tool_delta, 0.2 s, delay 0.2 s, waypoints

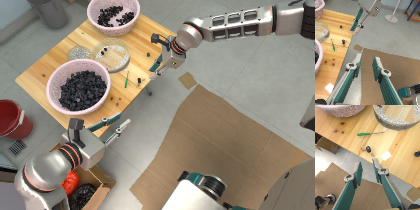R -19 745 477, -50 86 -2, -5 0 100, 27. L -116 616 217, 51 54 67, 80 0 -61, 28. Camera 1383, 0 92 40, 100 0 0

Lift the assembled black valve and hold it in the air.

R500502507 L500501500
